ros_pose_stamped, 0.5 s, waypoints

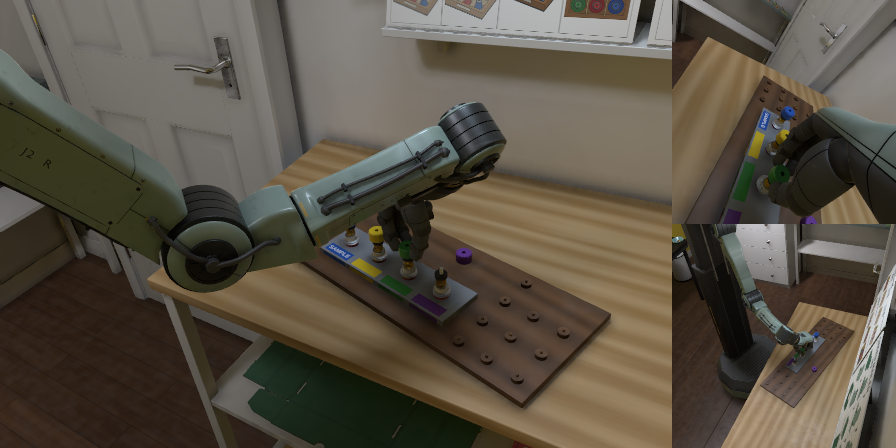R 629 -41 892, 0 0 -100, 11 99 0, 19, tips 19 37 148, 31 76 150, 8 75 150, -13 48 77. Base. Camera 142 -632 1473, 43 70 -57, 80 -58 -12
pose: {position: {x: 0.6291, y: -0.0406, z: 0.8915}, orientation: {x: -0.057, y: -0.998, z: 0.001, w: 0.001}}
gripper: {position: 0.0193}
thumb: {thumb_x: 0.0194, thumb_y: 0.0372, thumb_z: 0.1483}
index: {index_x: 0.0310, index_y: 0.0761, index_z: 0.1499}
middle: {middle_x: 0.0079, middle_y: 0.0749, middle_z: 0.1496}
ring: {ring_x: -0.0134, ring_y: 0.0484, ring_z: 0.0769}
base: {forward: 0.0000, left: 0.0000, turn_left: 0.000}

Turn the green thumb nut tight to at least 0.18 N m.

pose: {position: {x: 0.6278, y: -0.0394, z: 0.8918}, orientation: {x: -0.461, y: -0.887, z: -0.001, w: -0.001}}
gripper: {position: 0.0043}
thumb: {thumb_x: 0.0214, thumb_y: 0.0541, thumb_z: 0.1429}
index: {index_x: 0.0299, index_y: 0.0672, index_z: 0.1470}
middle: {middle_x: 0.0077, middle_y: 0.0660, middle_z: 0.1467}
ring: {ring_x: -0.0134, ring_y: 0.0494, ring_z: 0.0707}
base: {forward: 0.0010, left: 0.0000, turn_left: 0.000}
